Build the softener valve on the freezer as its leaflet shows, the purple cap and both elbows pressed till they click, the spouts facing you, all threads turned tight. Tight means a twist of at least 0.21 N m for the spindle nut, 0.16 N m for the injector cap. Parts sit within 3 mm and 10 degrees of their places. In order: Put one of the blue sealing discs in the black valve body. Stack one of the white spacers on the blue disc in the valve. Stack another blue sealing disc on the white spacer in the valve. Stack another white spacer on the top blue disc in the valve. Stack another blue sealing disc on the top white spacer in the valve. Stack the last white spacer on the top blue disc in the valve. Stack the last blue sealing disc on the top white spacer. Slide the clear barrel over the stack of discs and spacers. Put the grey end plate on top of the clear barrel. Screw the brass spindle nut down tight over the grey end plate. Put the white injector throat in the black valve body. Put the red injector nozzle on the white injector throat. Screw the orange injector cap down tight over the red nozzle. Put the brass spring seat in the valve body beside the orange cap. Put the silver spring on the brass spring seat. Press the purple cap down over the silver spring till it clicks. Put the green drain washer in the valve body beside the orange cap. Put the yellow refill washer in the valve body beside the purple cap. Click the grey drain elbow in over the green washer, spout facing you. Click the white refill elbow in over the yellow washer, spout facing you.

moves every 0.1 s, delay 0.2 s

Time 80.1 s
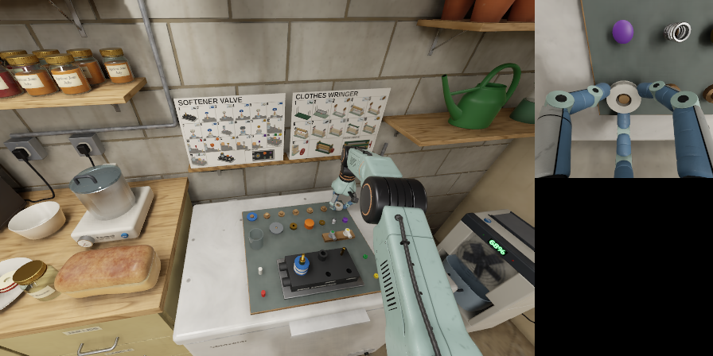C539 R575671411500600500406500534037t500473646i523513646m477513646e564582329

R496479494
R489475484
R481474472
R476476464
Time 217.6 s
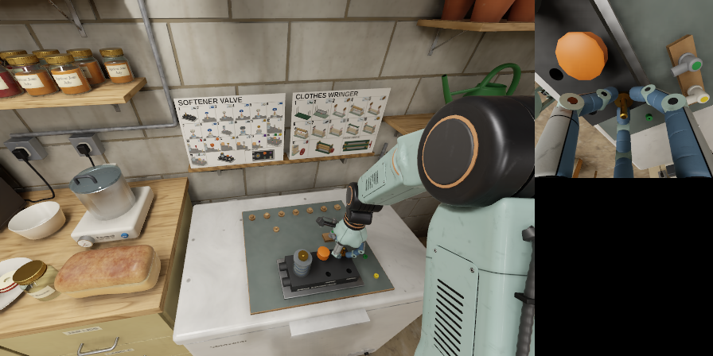C539 R561660346500600499576500565019t500483646i515508647m484509647e555529293

Rt500501500i499500500m501500500
R500498500t500498500i502501500m498501500
R500496500t500496500i504502500m497502500
R500487500t500493500i506503500m495503500
R500477502i505503500m497502500
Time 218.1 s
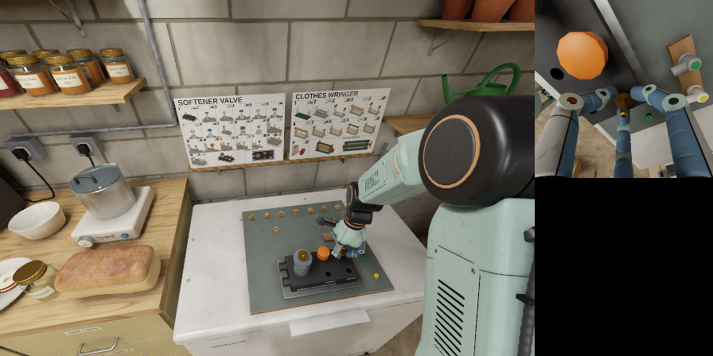C539 R561659346500600499576500565023t500481647i517510647m482510647e555529292

R501473509
R503475519
R505484532
R506494542
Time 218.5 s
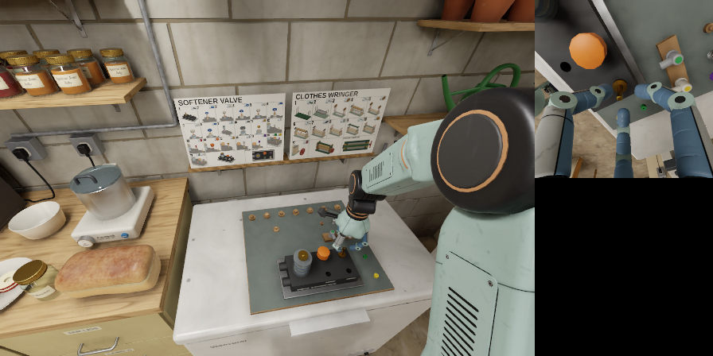C539 R562648351500600500576500565033t500475647i521512647m479512647e555526288

R507502548
R508508549
R507514547
R507517545
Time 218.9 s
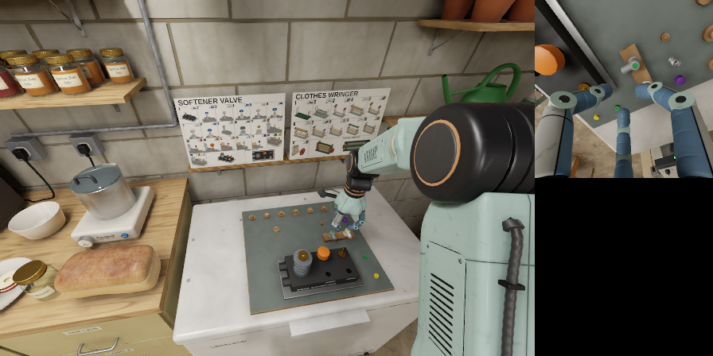C539 R564648370500600499576501565033t500475647i521512647m479512647e557535300

R506520541
R505521534
R503519521
R502516509
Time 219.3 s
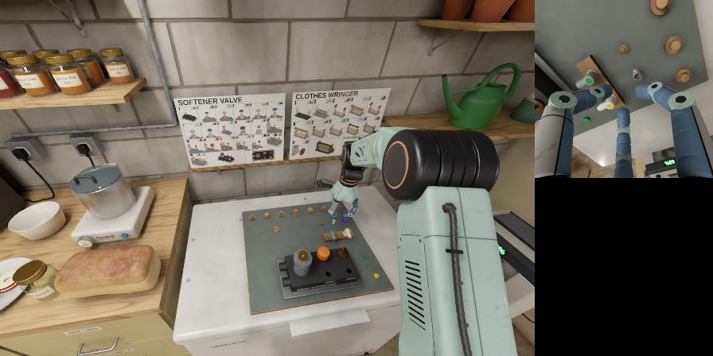C539 R566657388500600498576501565033t500475647i521512647m479512647e558550314

R500508502
R500503500
R500500500
hold
